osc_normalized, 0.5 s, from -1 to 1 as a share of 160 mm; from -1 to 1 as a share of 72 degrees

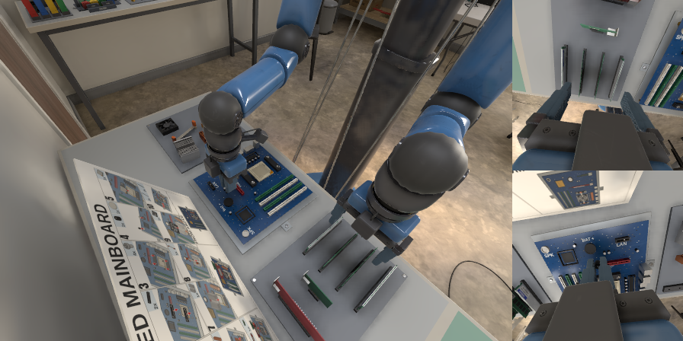R 511 -27 74, 0 -1 -100, 0 -100 1, 10. L 399 262 126, 0 0 -100, 0 -100 0, 94. Base. Camera 675 271 556, -40 -47 -78, -78 62 3

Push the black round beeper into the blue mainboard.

[0.163, 0.610, -0.046, 0.000, 0.000, 0.000, 0.99, 0.000, 0.000, 0.000, 0.000, 0.000, 0.000, -1.00, 0.000, 0.000, 0.000]
